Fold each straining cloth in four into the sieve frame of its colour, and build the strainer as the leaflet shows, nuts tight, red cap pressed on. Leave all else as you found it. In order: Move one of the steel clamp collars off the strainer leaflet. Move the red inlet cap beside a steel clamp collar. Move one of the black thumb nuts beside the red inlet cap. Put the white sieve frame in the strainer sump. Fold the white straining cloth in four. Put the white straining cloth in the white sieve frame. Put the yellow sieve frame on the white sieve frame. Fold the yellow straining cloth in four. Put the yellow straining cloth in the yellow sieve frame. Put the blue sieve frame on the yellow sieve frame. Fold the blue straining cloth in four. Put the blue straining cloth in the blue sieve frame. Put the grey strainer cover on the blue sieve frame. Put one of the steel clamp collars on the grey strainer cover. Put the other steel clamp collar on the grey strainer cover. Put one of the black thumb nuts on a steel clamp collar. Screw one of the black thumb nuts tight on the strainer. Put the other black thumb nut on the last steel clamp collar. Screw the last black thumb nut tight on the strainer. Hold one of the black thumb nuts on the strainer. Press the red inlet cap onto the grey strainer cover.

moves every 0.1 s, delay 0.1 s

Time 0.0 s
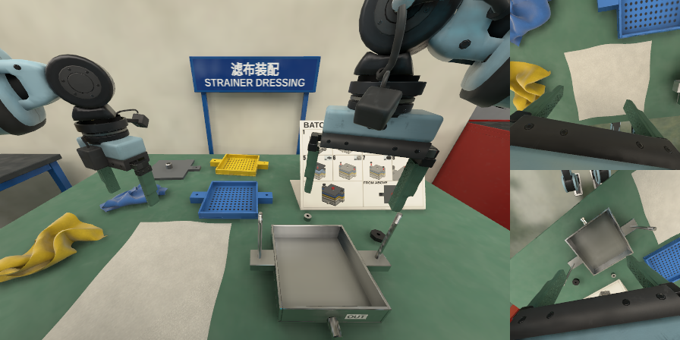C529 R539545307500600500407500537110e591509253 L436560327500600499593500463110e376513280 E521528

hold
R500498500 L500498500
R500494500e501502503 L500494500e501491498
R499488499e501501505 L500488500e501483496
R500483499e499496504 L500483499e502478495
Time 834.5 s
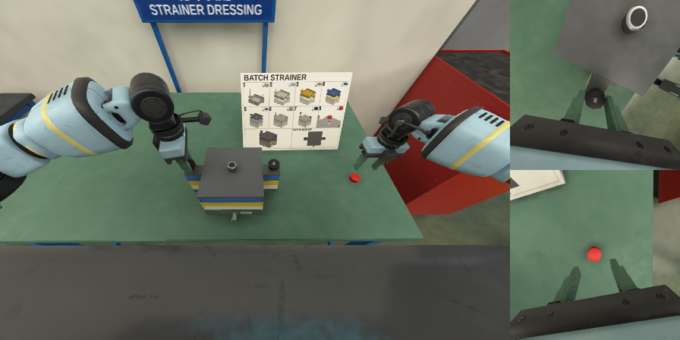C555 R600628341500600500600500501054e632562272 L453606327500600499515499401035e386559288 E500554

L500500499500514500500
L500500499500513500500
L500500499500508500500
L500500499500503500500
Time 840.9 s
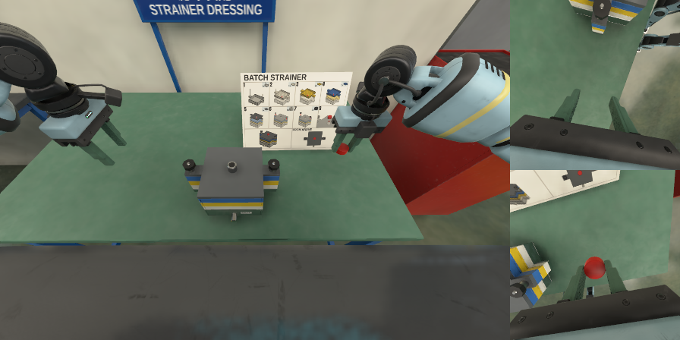C555 R562595335500600500600500501035e620553287 L414587322500600500498500400054e366550265 E500554

R461482495
R459488496e475492519
R457492496e473486519
R456496495e472484518
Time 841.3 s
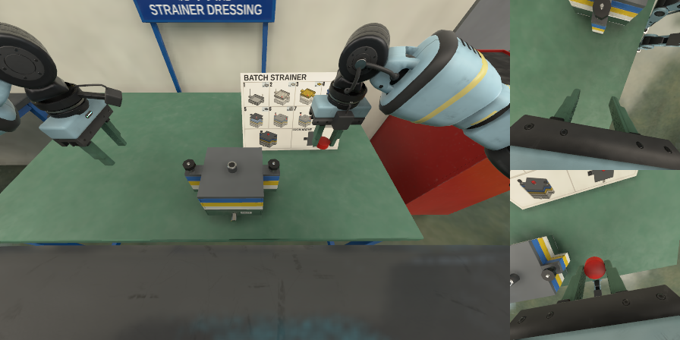C555 R546590334500600500600500501035e612551293 L414587322500600500498500400054e366550265 E500554

R455498495
R455499495
R455499496
R455499496
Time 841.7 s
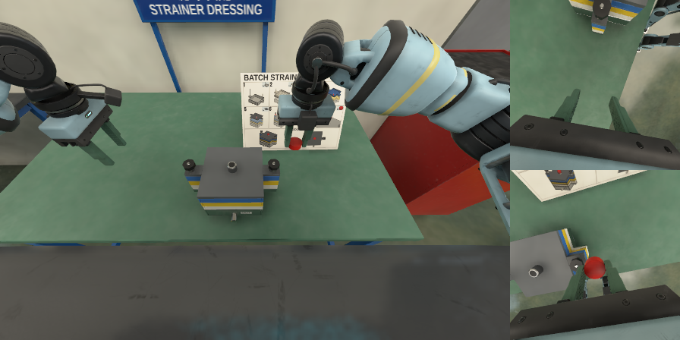C555 R527588331500600500600500501035e598547301 L414586322500600500498500400054e366550265 E500554

R455499496
R455499495
R455499495
R455500496
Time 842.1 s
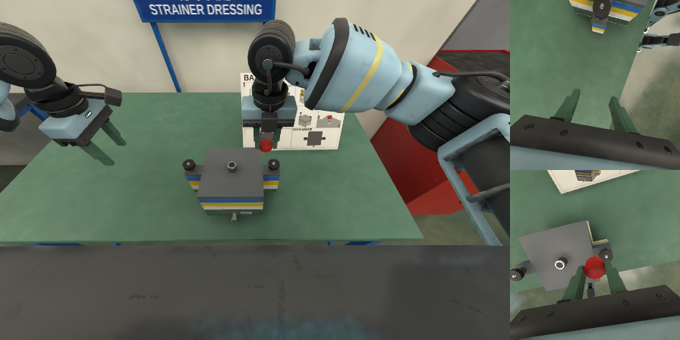C555 R504588329500600500600500501035e577545307 L414586322500600500498500400054e366550265 E500554

R456502496
R463506496
R471509497
R481509498
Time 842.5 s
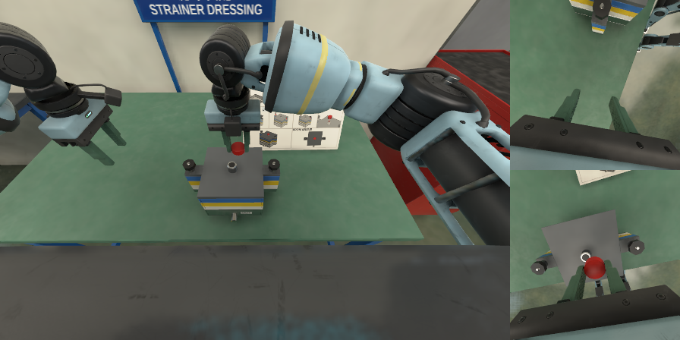C555 R488590328500600500600500501035e562546308 L414587322500600500498500400054e366550265 E500554

R489506499
R495503500
R498501500
hold
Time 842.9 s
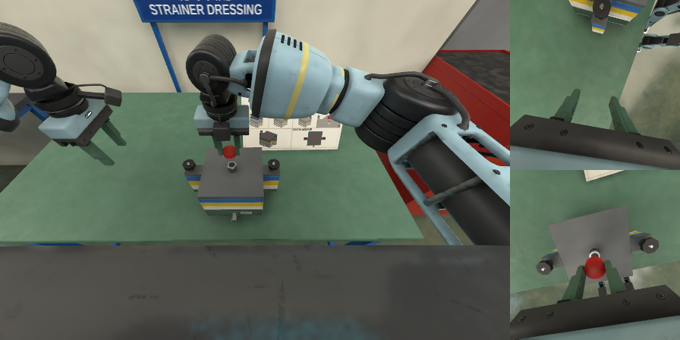C555 R485592328500600500600500501035e559547308 L414587322500600500498500400054e366550265 E500554

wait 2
R500501500
R500503500
R500504500
R501504500
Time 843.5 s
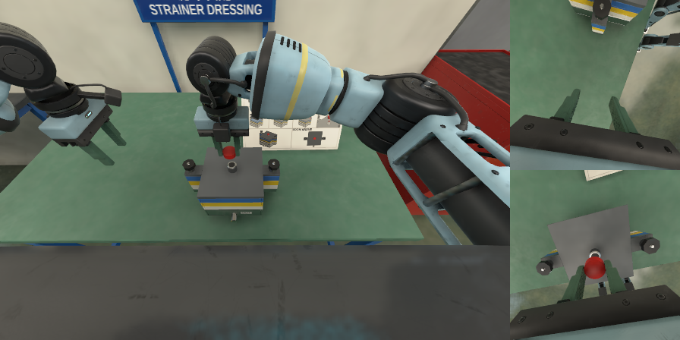C555 R485593327500600500600500501035e559547308 L414587322500600500498500400054e366550265 E500554

R501504500
R500505500
R500505500
R500504500
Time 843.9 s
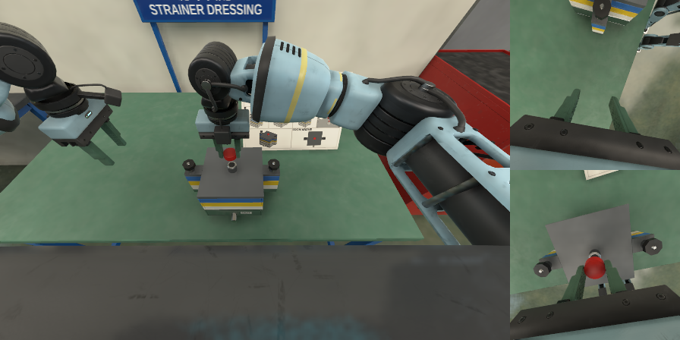C555 R485595327500600500600500501035e559548308 L414587322500600500498500400054e366550265 E500554

R500504500
R500504500
R500504500
R500504500
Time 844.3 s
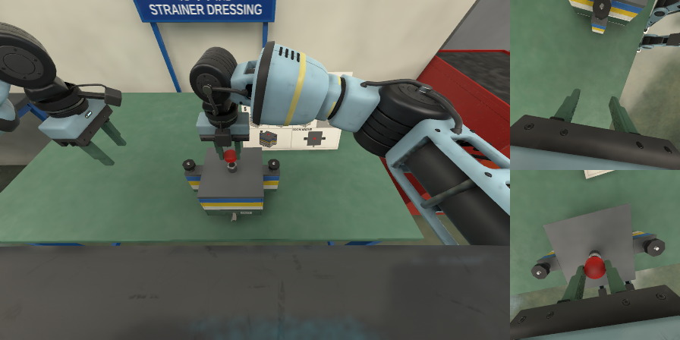C555 R485596327500600500600500501035e559549308 L414587322500600500498500400054e366550265 E500554

R500505500
R500505500
R500504500
R500504500
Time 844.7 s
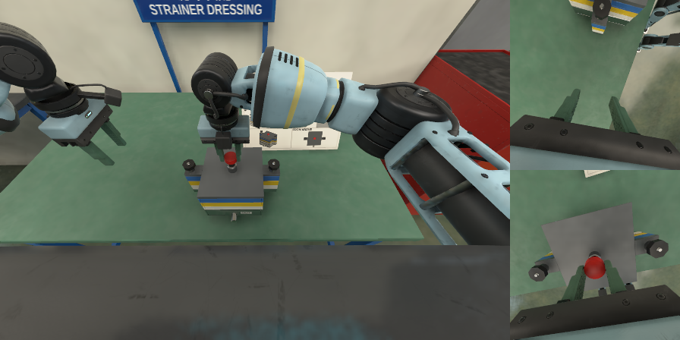C555 R485599327500600500600500501035e559550308 L414587322500600500498500400054e366550265 E500554

R500504500
R500504500
R500504500
R500505500
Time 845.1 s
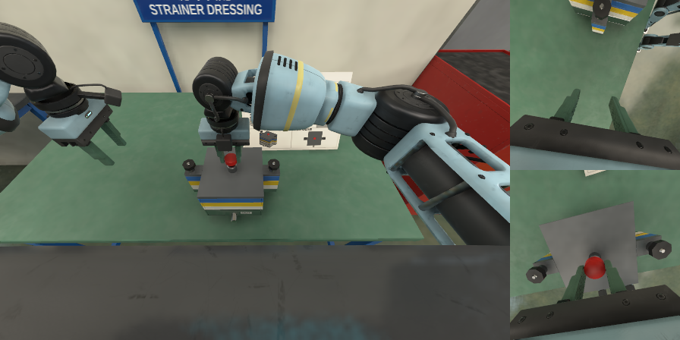C555 R485601327500600500600500501035e559551308 L414587322500600500498500400054e366550265 E500554

R500504500
R500504500
R500504500
R500505500
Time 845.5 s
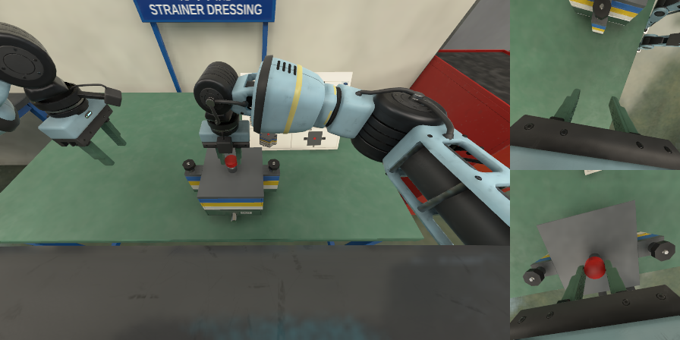C555 R485602327500600500600500501035e559552308 L414587322500600500498500400054e366550265 E500554

R500504500
R500504500
R500504500
R500505500
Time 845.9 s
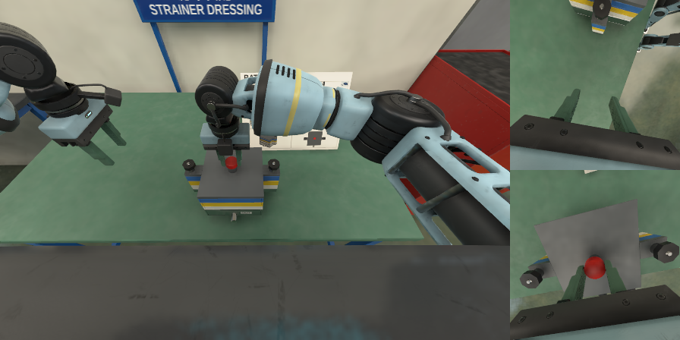C555 R485604327500600500600500501035e559553308 L414587322500600500498500400054e366550265 E500554

R500505500
R500505501
R500504501
R500504501
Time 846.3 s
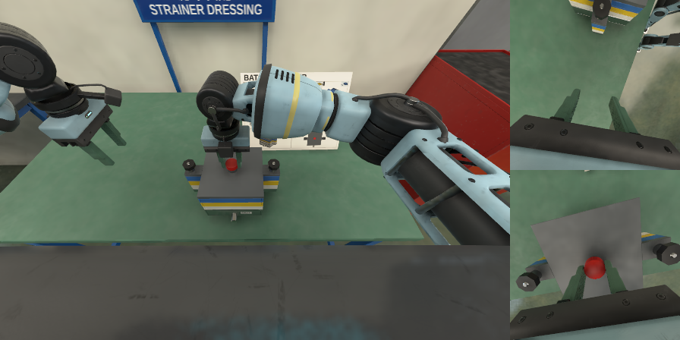C555 R485606327500600500600500501035e559554308 L414587322500600500498500400054e366550265 E500554

R500504501
R500504501 L500500500
R500505501
hold
R500500501
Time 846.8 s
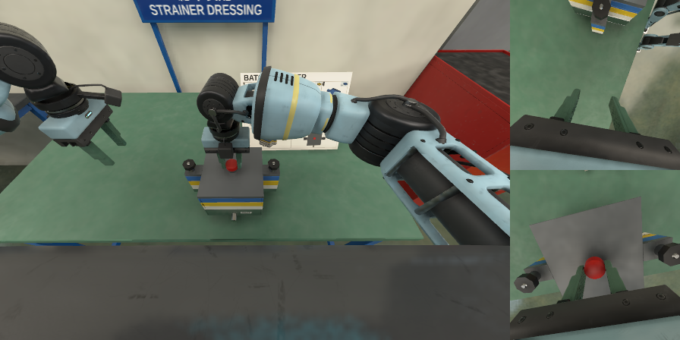C555 R485607328500600500600500501035e559555308 L414587322500600500498500400054e366550265 E500554

hold
hold
hold
hold
hold
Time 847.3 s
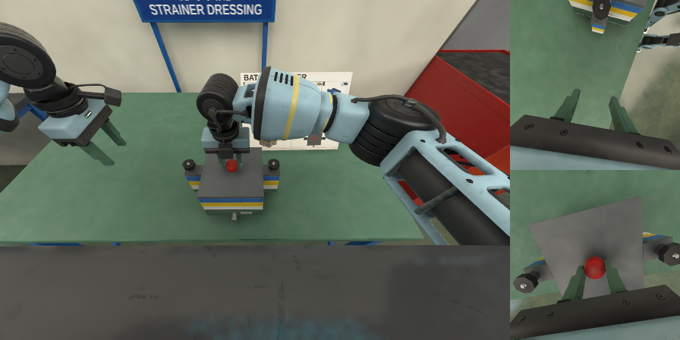C555 R485607327501600500600499501035e559555307 L414586321500600500498500400054e366550265 E500554

hold
hold
hold
hold
hold
R500498501
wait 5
R500500500500500500500
hold
hold
hold
R500500500500500500530
hold
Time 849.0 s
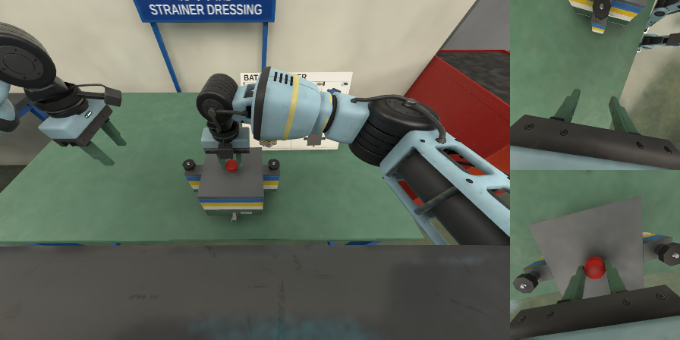C555 R485607327501600500600499501041e559554307 L414587321500600500498500400054e366550265 E500554

hold
hold
hold
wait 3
R500494501
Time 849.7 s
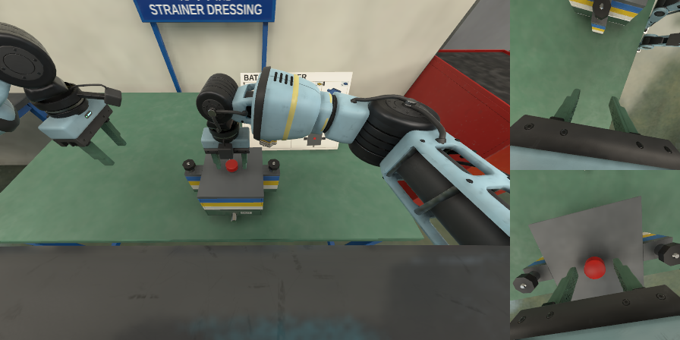C555 R485607327501600500600499501065e559554307 L414587321500600500498500400054e366550265 E500554

R500486501
R500479501
R500475500
R502470499
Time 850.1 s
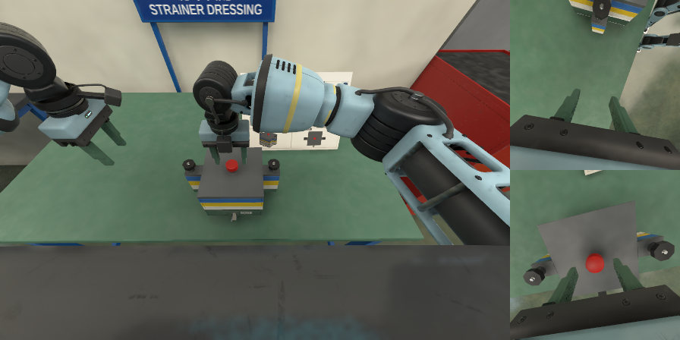C555 R485599328500600500600500501065e559550308 L414586321500600500498500400054e366550265 E500554

R506469499
R514474498
R521481497
R529488496
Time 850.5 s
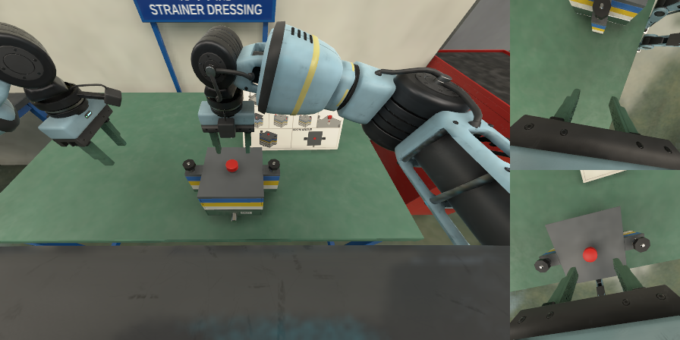C555 R491587327500600500600500501065e564544308 L414587321500600500498500400054e366550265 E500554

R534492495
R536494495500500500500e538490496
R537494495e538486494
R537494495e536491493
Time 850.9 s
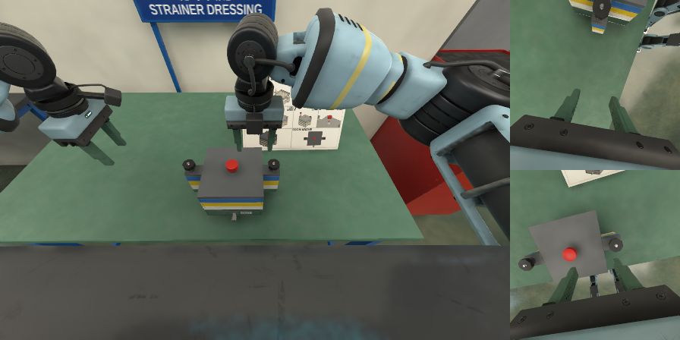C555 R504585325500600501600500501065e575543307 L414587322500600500498500400054e366550265 E500554

R536495495
R536496495
R537497495
R537499495
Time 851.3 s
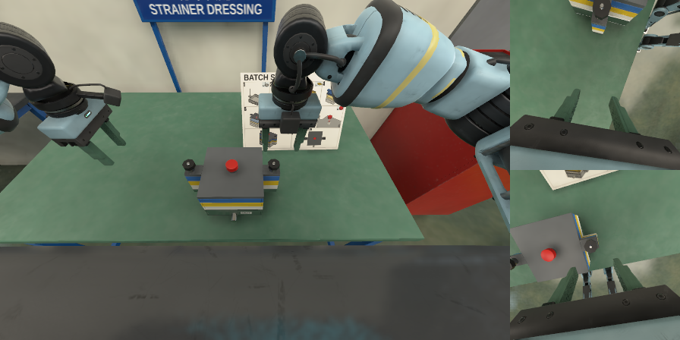C555 R522582322500600500600500501065e595540302 L414586321500600500498500400054e366550265 E500554

R536499496
R537500496
R537500496500500500500
R537500496
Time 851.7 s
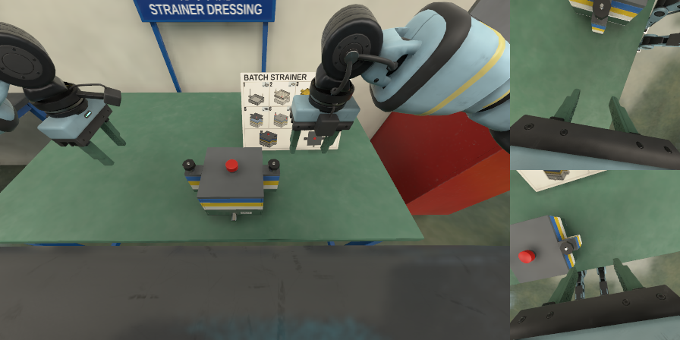C555 R538582320500600500600500501065e609542295 L414586321500600500498500400054e366550265 E500554

R536500496
R531500496
R525500497
R518501498
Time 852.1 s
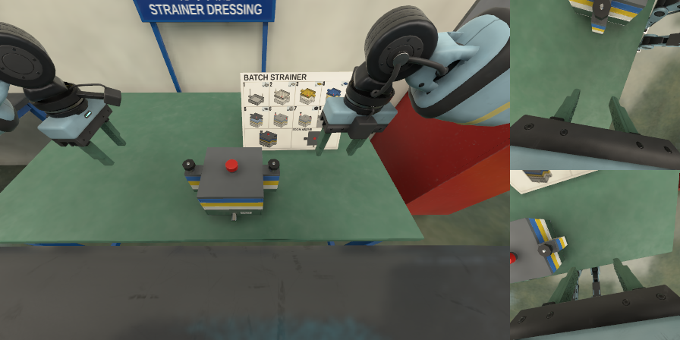C555 R552582319500600501600500501065e620543287 L414586321500600500498500400054e366550265 E500554

R511500499
R505500499
hold
R500500500
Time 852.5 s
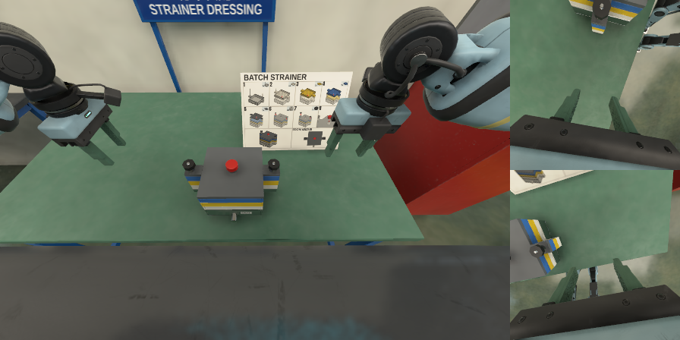C555 R555582318500600500600500501065e622543285 L414586321500600500498500400054e366550265 E500554

hold
hold
hold
hold
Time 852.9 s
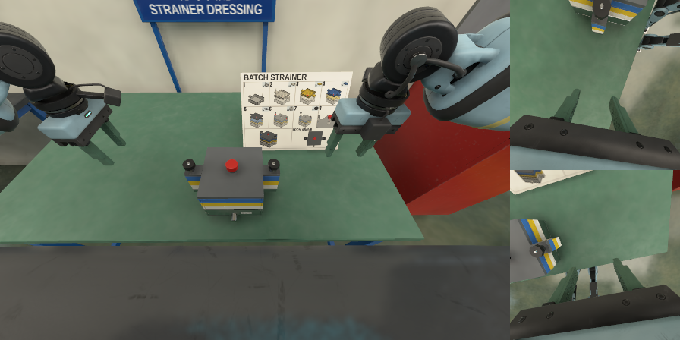C555 R555582318500600500600500501065e622543285 L414586321500600500498500400054e366550265 E500554

hold
hold
hold
hold
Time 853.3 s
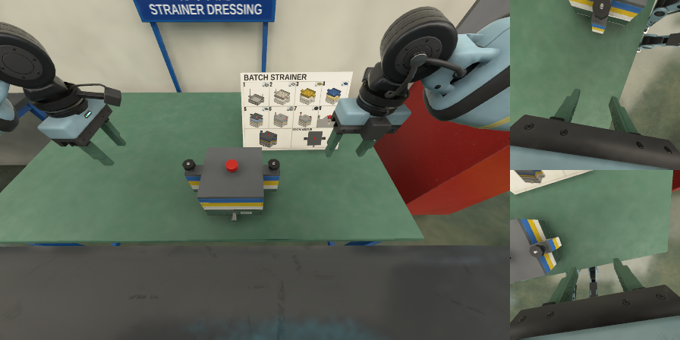C555 R555582318500600500600500501065e622543285 L414586321500600500498500400054e366550265 E500554

done
